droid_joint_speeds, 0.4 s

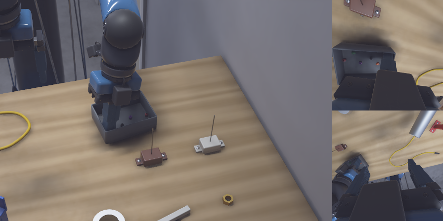R joints -21 41 73 0 -115 21, 611 -8 242, 0 0 -100, 0 -100 0, 94. L joints -2 14 79 9 -82 15, 564 163 39, 19 -17 -97, 22 -95 21, 0. Torso joints 832. Camera 1355 82 905, -67 17 -72, 20 98 5

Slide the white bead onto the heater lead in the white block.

[0.00, 0.00, -0.01, 0.00, 0.00, 0.00, 0.00, -0.05, 0.11, -0.24, -0.16, -0.06, -0.05, 1.00, 0.000]
